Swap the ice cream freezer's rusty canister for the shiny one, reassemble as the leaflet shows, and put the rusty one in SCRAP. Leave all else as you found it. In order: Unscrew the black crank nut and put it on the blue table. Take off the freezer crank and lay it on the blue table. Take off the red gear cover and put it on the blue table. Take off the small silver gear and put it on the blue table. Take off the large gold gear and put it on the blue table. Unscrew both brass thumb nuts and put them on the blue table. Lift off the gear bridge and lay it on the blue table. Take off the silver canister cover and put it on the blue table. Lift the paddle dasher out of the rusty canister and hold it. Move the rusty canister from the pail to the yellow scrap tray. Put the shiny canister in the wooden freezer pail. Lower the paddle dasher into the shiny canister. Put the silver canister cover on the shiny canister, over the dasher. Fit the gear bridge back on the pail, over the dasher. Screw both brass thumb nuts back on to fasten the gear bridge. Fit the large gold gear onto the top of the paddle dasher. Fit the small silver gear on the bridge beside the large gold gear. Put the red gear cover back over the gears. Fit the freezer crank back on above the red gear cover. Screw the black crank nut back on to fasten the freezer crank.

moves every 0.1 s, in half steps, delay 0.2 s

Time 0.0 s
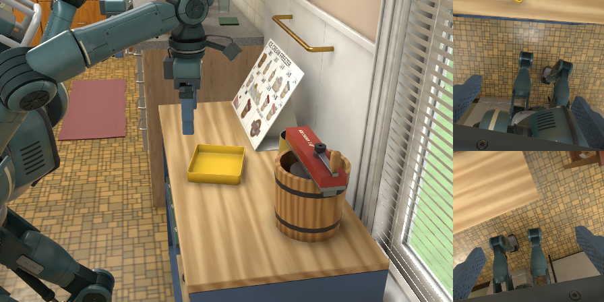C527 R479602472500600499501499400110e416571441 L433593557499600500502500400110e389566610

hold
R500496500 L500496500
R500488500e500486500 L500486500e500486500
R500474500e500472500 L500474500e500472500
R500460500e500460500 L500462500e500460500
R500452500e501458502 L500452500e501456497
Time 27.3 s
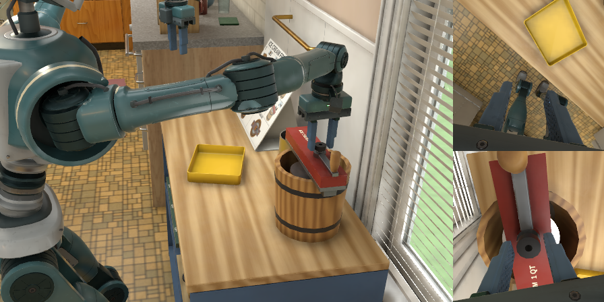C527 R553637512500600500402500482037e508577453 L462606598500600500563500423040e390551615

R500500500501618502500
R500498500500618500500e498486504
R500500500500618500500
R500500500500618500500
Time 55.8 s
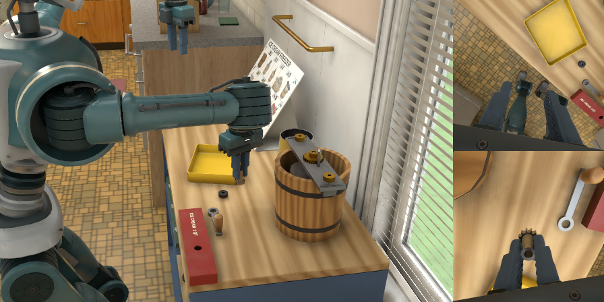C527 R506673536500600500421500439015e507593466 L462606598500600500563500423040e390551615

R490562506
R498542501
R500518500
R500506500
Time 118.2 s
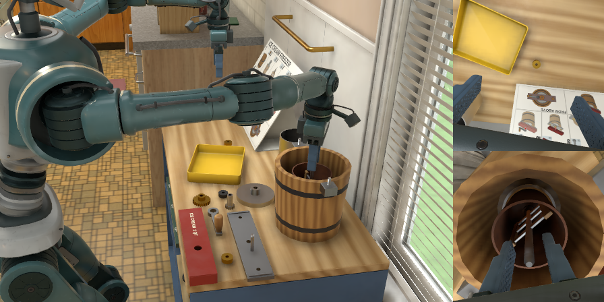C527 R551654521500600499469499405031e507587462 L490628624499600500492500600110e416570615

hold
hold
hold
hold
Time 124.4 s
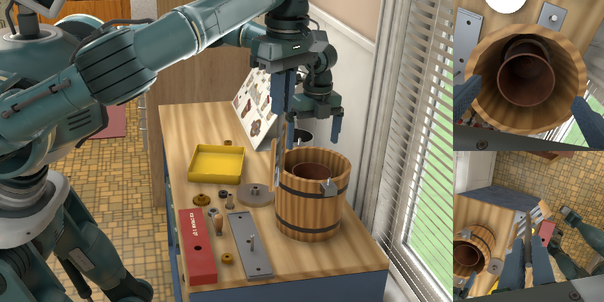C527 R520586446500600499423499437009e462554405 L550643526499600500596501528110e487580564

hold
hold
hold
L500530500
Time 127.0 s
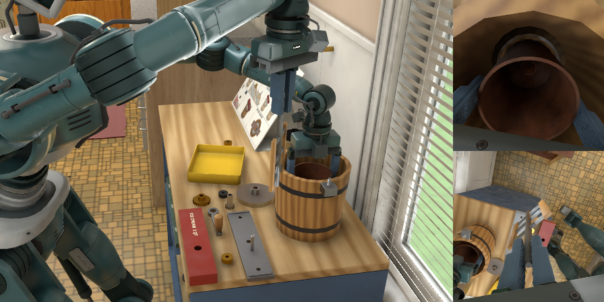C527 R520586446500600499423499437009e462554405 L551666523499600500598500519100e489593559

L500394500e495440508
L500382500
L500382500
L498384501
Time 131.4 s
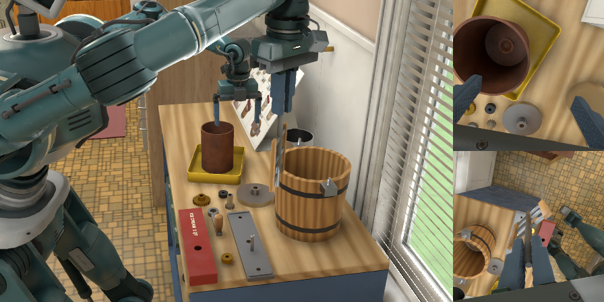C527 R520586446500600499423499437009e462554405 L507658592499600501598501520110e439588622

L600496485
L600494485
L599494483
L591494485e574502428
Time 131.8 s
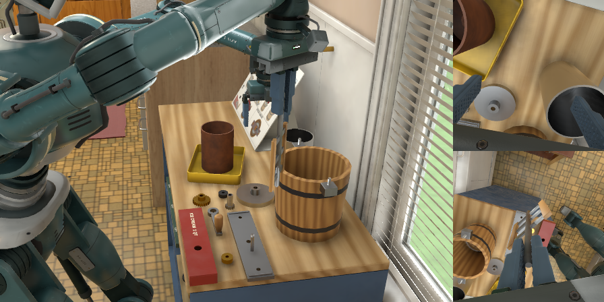C527 R520586446500600499423499437009e462554405 L528657588499600500598501519110e458585612

L577496489
L553496494
L524500497
L505500501
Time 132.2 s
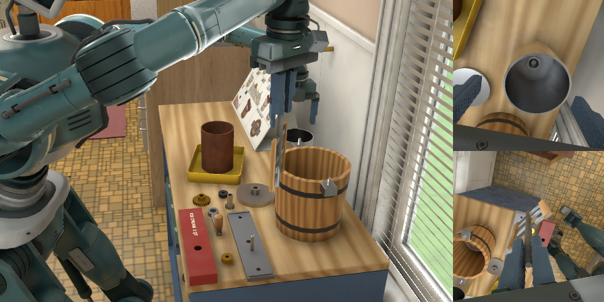C527 R520586446500600499423499437009e462554405 L546656585499600500598501519110e473586597

hold
hold
hold
hold
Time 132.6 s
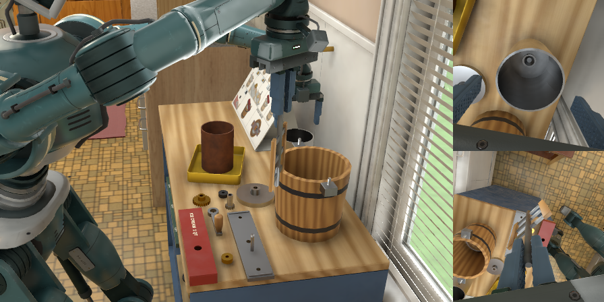C527 R520586446500600499423499437009e462554405 L548656585500600500598500519110e475587594

L501500502
hold
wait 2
L502522499
L503544498
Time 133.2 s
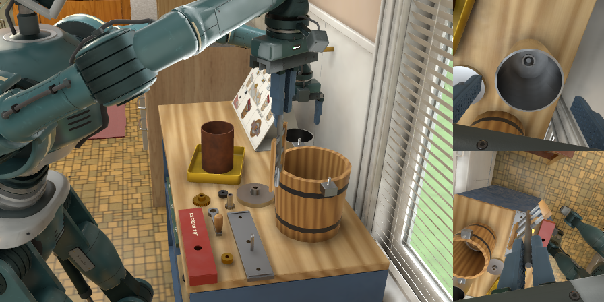C527 R520586446500600499423499437009e462554405 L548656585500600500598500519110e475587594

L503558498
L503558498
L500550500
L500536500
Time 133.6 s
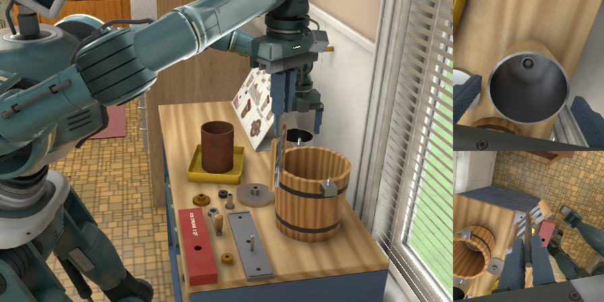C527 R520586446500600499423499437009e462554405 L549665585500600500598500519110e477591592

L500518500
hold
hold
L498500501500502500460
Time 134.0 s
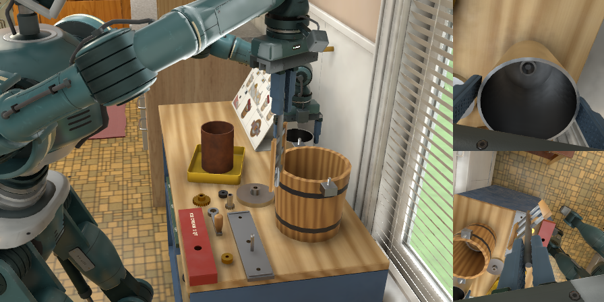C527 R520586446500600499423499437009e462554405 L549671585500600500598500519110e477595591

L498500501500500500460
L500500500500500500460
L500500500501500502460
L500500500500500500490
L500500500500500500490
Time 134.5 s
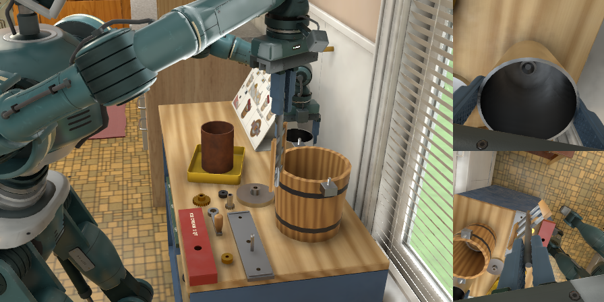C527 R520586446500600499423499437009e462554405 L549671585500600500598500519099e477595591

L500500500500500500490
hold
hold
hold
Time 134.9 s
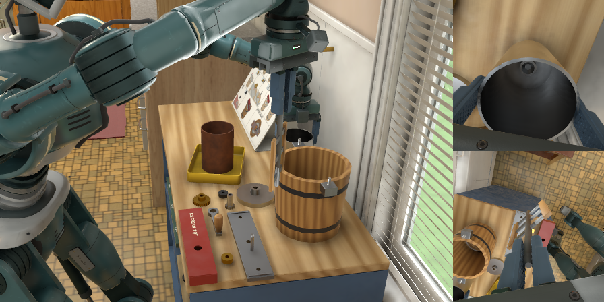C527 R520586446500600499423499437009e462554405 L549671585500600500598500519099e477595591

hold
L501468497
L501436495
L501406483
L500396472
L502390464
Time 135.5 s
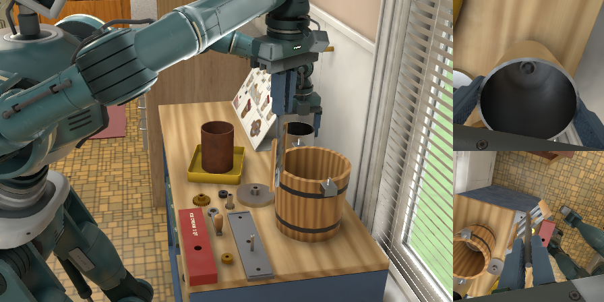C527 R520586446500600499423499437009e462554405 L549663584499600501598500519099e477592592

L502392464
L501394462e502448485
L501394462e504446479
L502394457
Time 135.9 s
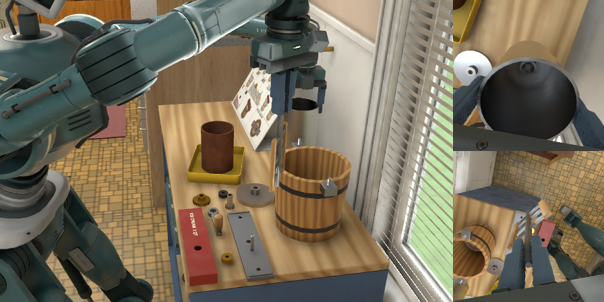C527 R520586446500600499423499437009e462554405 L549641577500600501598500519099e476582592

L503404450500498500500
L504432428
L505462406
L504486393
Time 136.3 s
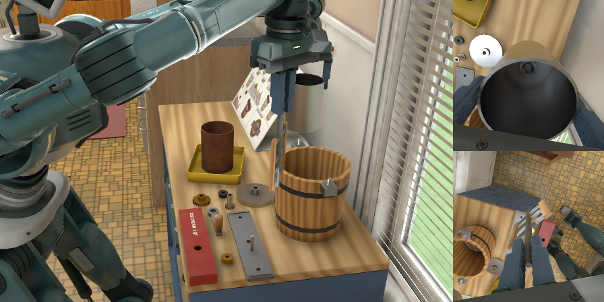C527 R520586446500600499423499437009e462554405 L549620567499600501598501520099e477572586

L504496389
L504504389498498501500
L506508392
L503516407
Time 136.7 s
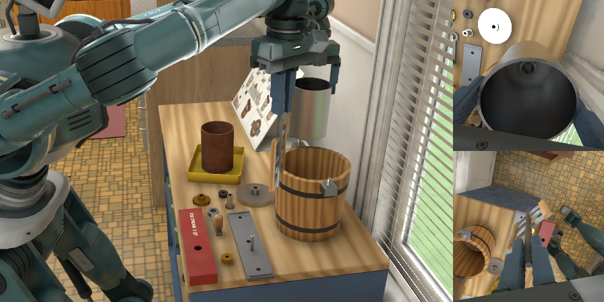C527 R520586446500600499423499437009e462554405 L550617545499600501598501520099e481569575

L502522429
L501516462
hold
L500498500
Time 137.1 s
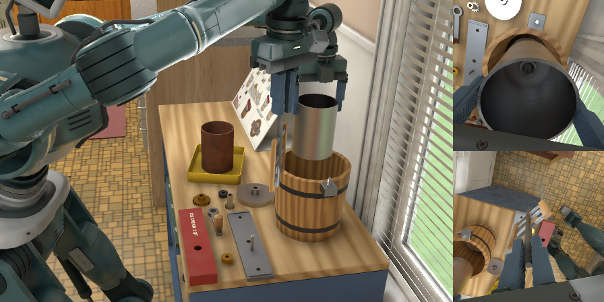C527 R520586446500600499423499437009e462554405 L551621527499600500598501521099e485571563

hold
L501502497
L501518486
L501536474
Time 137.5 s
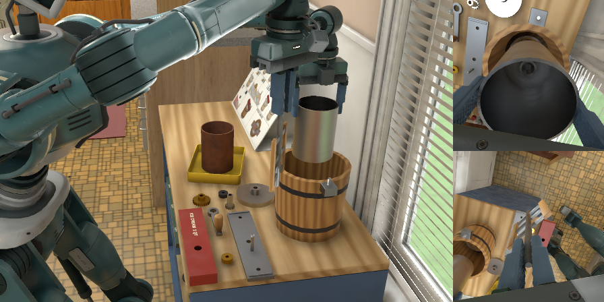C527 R520586446500600499423499437009e462554405 L551622526499600500598501521099e486571562

L499556479
L499570491
L498580501e506530506
L498586501e503532505
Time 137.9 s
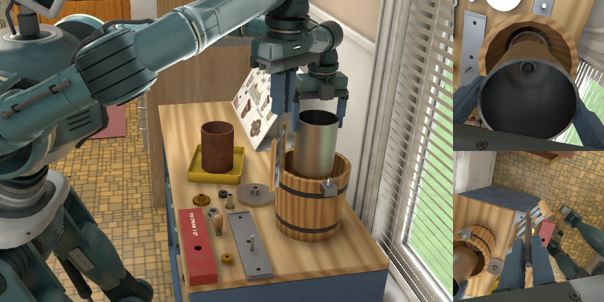C527 R520586446500600499423499437009e462554405 L551631523499600501598501521099e487575560

L500592500
L500594500
L500582500
L500564500
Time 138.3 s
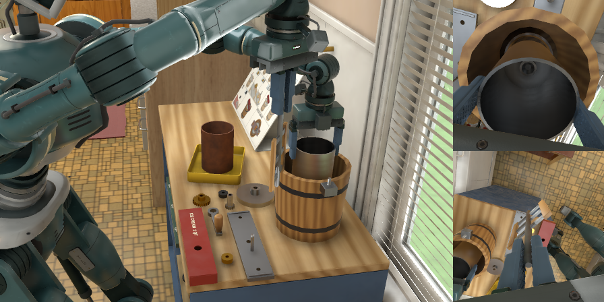C527 R520586446500600499423499437009e462554405 L551650523499600500598501521099e488583561

L500540500
L500526500
L500520500
L498520501
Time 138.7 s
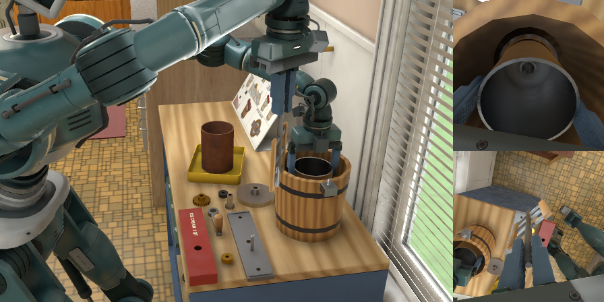C527 R520586446500600499423499437009e462554405 L551663523499600500598501521099e489590559

L498512501
L500504500
hold
hold
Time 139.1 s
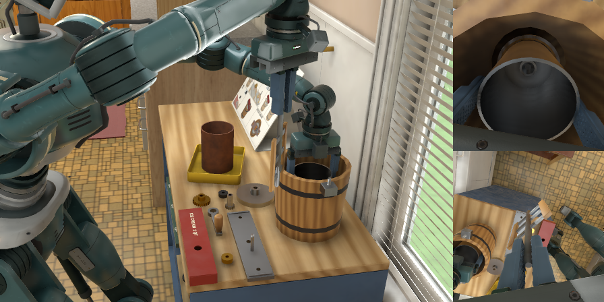C527 R520586446500600499423499437009e462554405 L551666523499600501598501521099e489593559

L500502500500500500511
hold
hold
hold
L500496500
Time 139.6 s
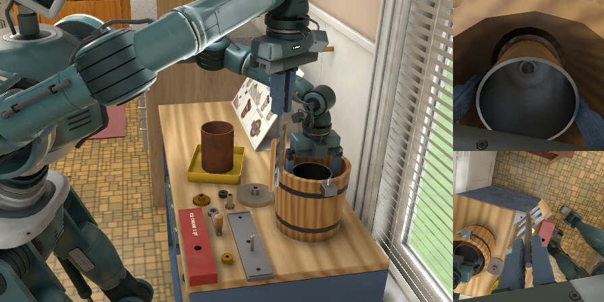C527 R520586446500600499423499437009e462554405 L551666523499600501598501521110e489593559

L500470500
L499438503500500500480
L497412511
L496402521500500500465
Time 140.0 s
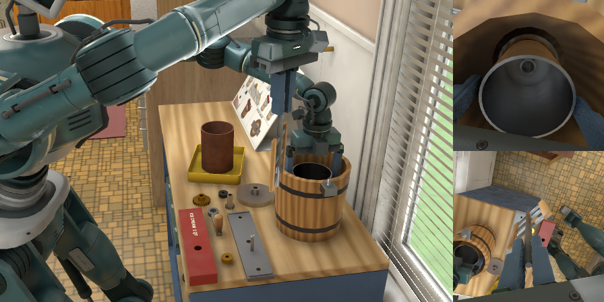C527 R520586446500600499423499437009e462554405 L551662523499600501598501521110e489592559

L491406540
L487416561500500500464
L485426576
L482432580500500500470
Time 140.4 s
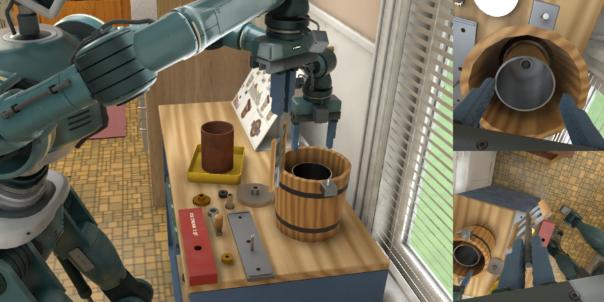C527 R520586446500600499423499437009e462554405 L550643529500600501598500521074e487581565

L484444572e474468550
L490456557e477476537
L494476534e488486519
L497492511
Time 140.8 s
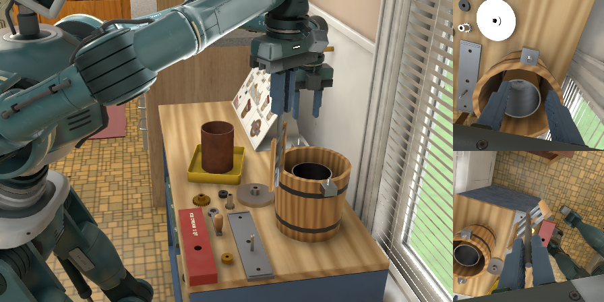C527 R520586446500600499423499437009e462554405 L547630545500600500598500521040e481574579

hold
hold
L500500500
B500500501
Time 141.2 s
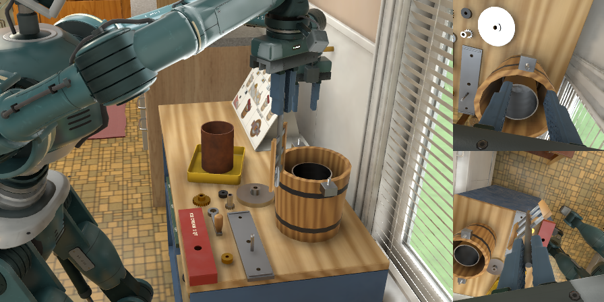C527 R520586446500600499423499437009e462554405 L546628547500600500598500521040e480572581

B500500508
B500500520
B500500534
B500500547
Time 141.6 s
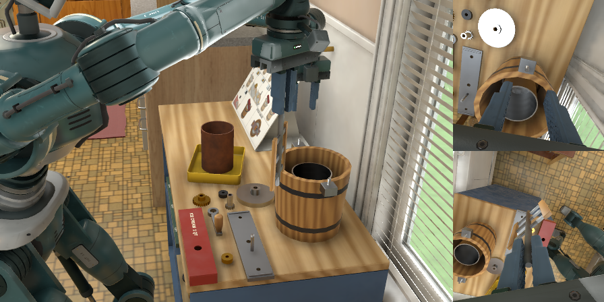C527 R521586447500600500424499435009e462554405 L545628549500600501598500522040e479572582

B500500559
B500500568
B500500573
B500500575
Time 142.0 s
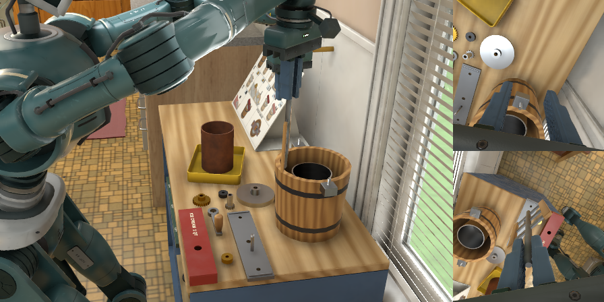C527 R526586467500600499434499425009e473554415 L536628571500600500593500536040e467572592

B500500575
B500500572
B500500565
B500500557
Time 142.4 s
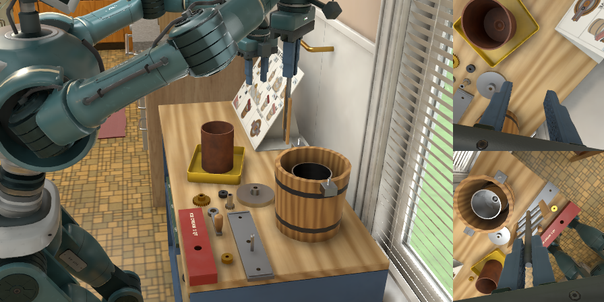C527 R529586496500600499452499412009e488554434 L515628600500600500583500556040e444572606

B500500545
B500500532
B500500517
hold
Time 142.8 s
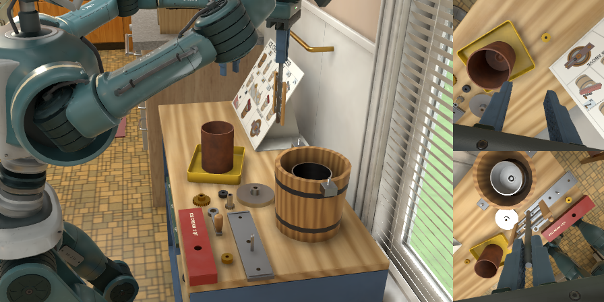C527 R527586517500600499466499406009e497553451 L497628618500600500573500568040e424572613

hold
hold
hold
hold
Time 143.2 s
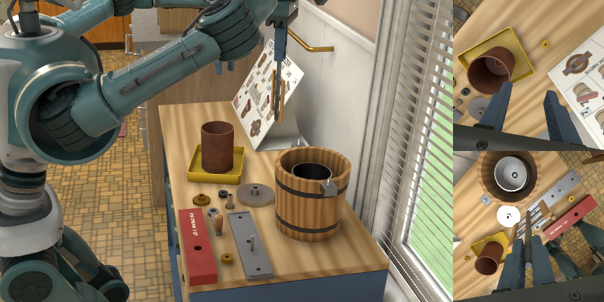C527 R527586520500600499468499405009e498554454 L495628620500600500572500569040e421572613

R504528486
R507560473
R512584461
R513588460
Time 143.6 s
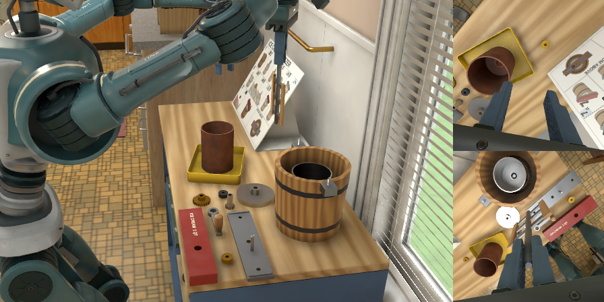C527 R527590518500600499468499405009e499554453 L495628620500600500572500569040e421572613

R511582463
R508566470
R503538482
hold
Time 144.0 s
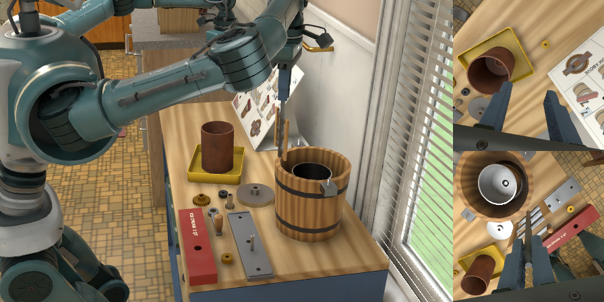C527 R529607510500600499468500405009e503563442 L495628620500600500572500569040e421572613

hold
hold
R528498516
R556500532
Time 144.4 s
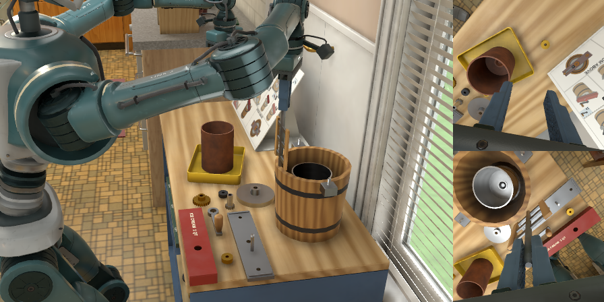C527 R530611509500600499468499405009e503565439 L495628620500600500572500569040e421572613

R576502546e502502578
R582504549
R571518542
R554538533
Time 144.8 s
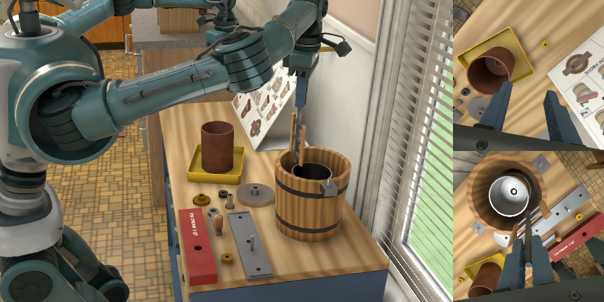C527 R542611515499600499468499405009e504566449 L495628620499600500572500569040e421572613

R532558518
R511570507
R502580499
R499584498
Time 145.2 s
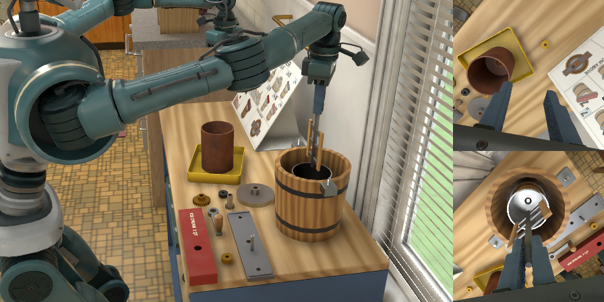C527 R551620521500600499468499405009e504571463 L495628620499600500572500569040e421572613

R499592498
R498594501
R500584500
R500566500
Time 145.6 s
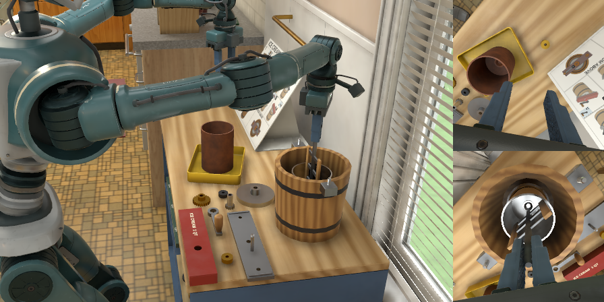C527 R551638521500600499468499405009e506579461 L495628620500600500572500569040e421572613

R499544498
R499528498
R500520500
R500520500
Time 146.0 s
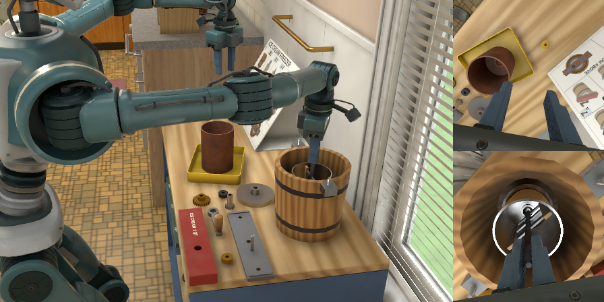C527 R551651521500600499468499405009e507586461 L495628620499600500572500569040e421572613

R500514500
hold
hold
R500504500500500500525
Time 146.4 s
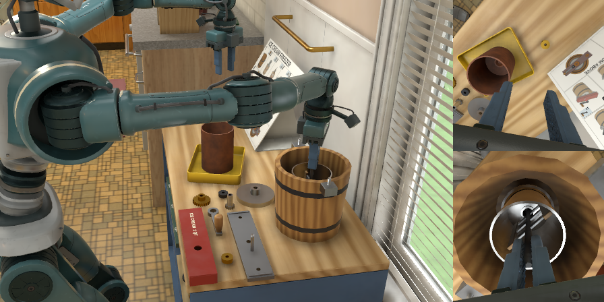C527 R551654521500600499468499405009e507588461 L495628620500600500572500569040e421572613

hold
hold
hold
hold
